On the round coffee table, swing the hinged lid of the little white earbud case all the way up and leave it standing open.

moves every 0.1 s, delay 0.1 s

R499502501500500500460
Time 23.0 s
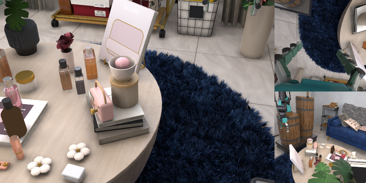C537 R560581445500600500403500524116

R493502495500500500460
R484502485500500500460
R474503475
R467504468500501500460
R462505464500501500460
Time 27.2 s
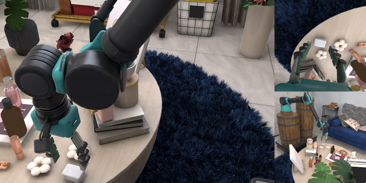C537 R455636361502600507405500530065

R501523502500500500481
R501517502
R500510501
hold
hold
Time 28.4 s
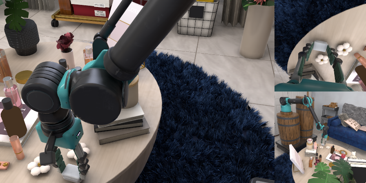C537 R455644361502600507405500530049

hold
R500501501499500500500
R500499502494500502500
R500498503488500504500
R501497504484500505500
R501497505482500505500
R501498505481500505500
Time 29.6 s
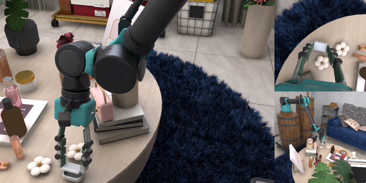C537 R456642364489593465405500530049

hold
hold
hold
hold
R500501501499500500500
hold
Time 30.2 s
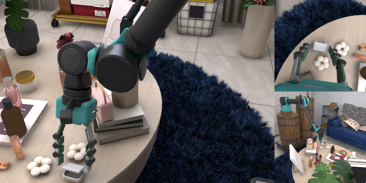C537 R456642364488592463405500530064

hold
R499502500
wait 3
R500502500
hold
hold
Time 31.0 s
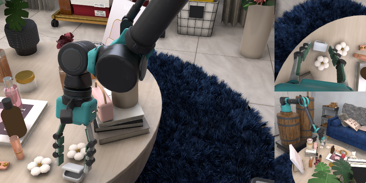C537 R456642364488592463405500530064

hold
R499502499507500498500
R499502497514500495500
R498501496518499494500
R498500498519499494500
R498500497520500494500
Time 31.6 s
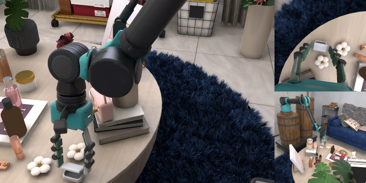C537 R456642363495598481404500529064

R499501497520500494500
R499501497520499494500
R498501497518499495481
R498501497513500496500
R499501499508500498500
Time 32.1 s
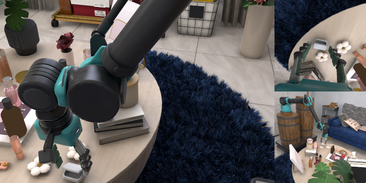C537 R455642361504599513404500529064

R500501500504500499500
hold
hold
hold
hold
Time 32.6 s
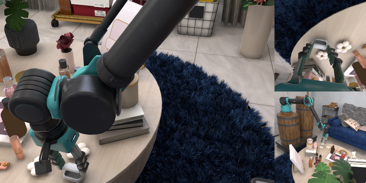C537 R455641361506598520404500529049

R499502501500500500495
hold
hold
hold
R500500502493500502500
R501498504487500504500
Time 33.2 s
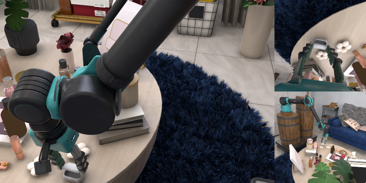C537 R455641361506598520404500529049

R502497507483500505500
R502498507481500505500
R501499507481500505500
R501499507481500506500
R502499508481500506500
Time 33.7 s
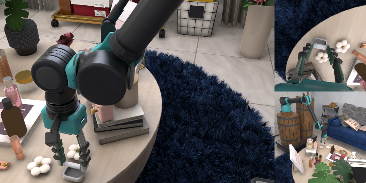C537 R456640364497599489404500529049

R502500508481500505500
R501501506484500504500
R501501505488500503515
R501502503493500502500
hold
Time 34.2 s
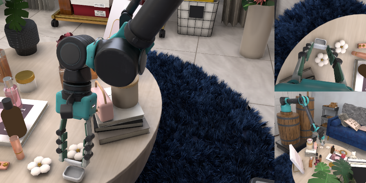C537 R457639367489592463404500529049

hold
hold
hold
hold
hold
R499502499507500498500
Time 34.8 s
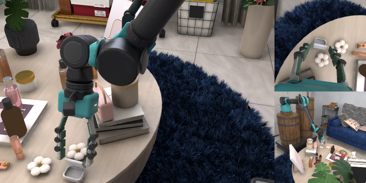C537 R457639367488591461404500529064

R499502498514500496500
R499501497517500495500
R499502497518500494500
R498502497519500494500
R498502497519500495500
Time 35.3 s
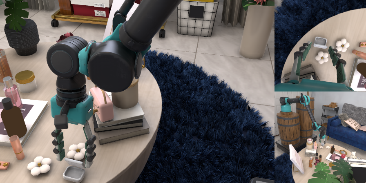C537 R457640366495598483404500529064

R499501497518499495500
R499501497518499494500
R499501497519500494500
R499501497518500495481
R499502498513500496500
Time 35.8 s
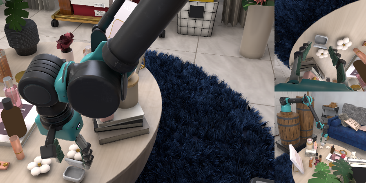C537 R456639364505599516404500528064

R499502499508500498500
hold
hold
hold
hold
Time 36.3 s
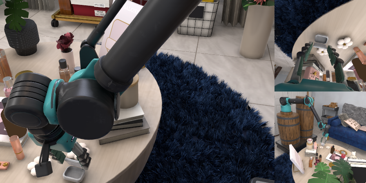C537 R456639363508595530404499528049

hold
R500502501500500499496
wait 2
R499502500
hold
R500501502496500501500
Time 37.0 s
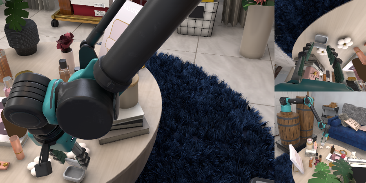C537 R456639363509595530404500528049

R501500504491500503500
R501500506486500504500
R502500507483500505500
R502500508481500505500
R502500508481500505500
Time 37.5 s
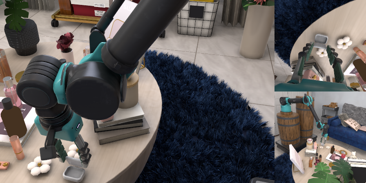C537 R456639365503599513404500528049

R501501508481500505500
R502502508481500505500
R502503507483500505500
R501503505487500504500
R500502503491500503515
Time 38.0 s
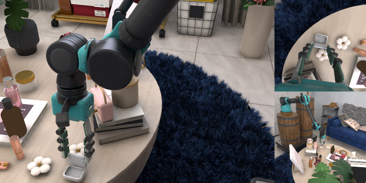C537 R457639369494598480404500528049

R500501502
hold
hold
hold
hold
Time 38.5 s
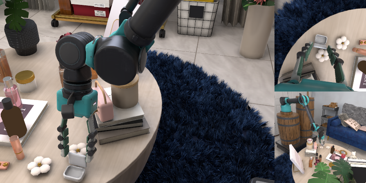C537 R458639370491596472404499528060

hold
hold
R500490503501500499500
R501477505502500499540
R502463506505500498540
R501455505508500498540
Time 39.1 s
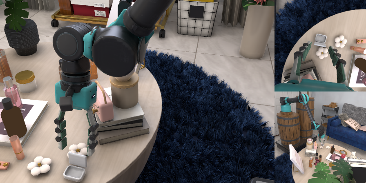C537 R458632371492596474404500528064

R501456504510500497540
R500464503510500497540
R500480502506500498540
R500495501502500499537
R499502501
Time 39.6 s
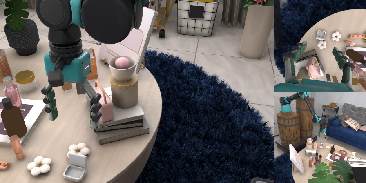C537 R459614372496599488404500528099

hold
hold
hold
hold
hold
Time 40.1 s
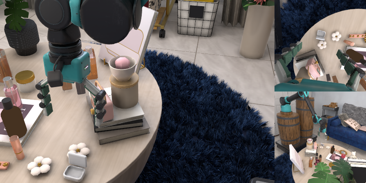C537 R458614372497599488404500528116

hold
hold
hold
hold
hold
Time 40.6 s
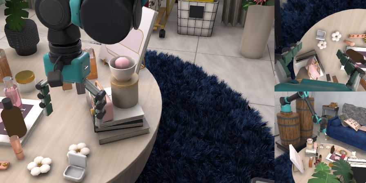C537 R458614372497599488404500528116

hold
hold
hold
hold
hold
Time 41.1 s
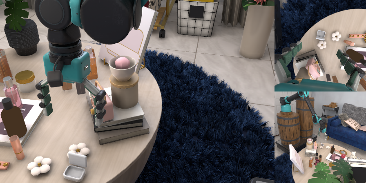C537 R458614372497599488404500528116

done
